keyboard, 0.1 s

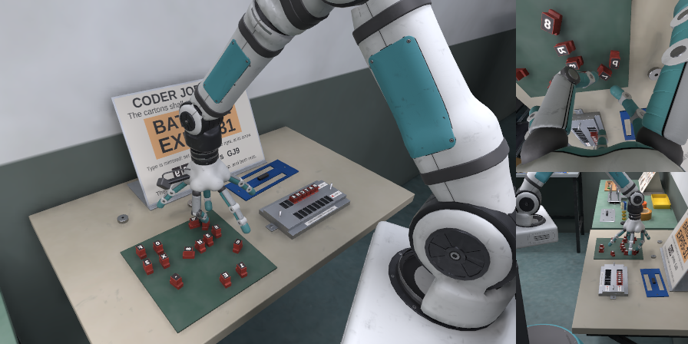R -83 554 665, 5 100 1, 38 -3 92, 92, tips 0 -22 147, 112 -36 129, 13 18 149, -69 95 129, -112 -36 129. Camera 604, 3 55 84, 100 -6 0

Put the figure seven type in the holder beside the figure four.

> d1
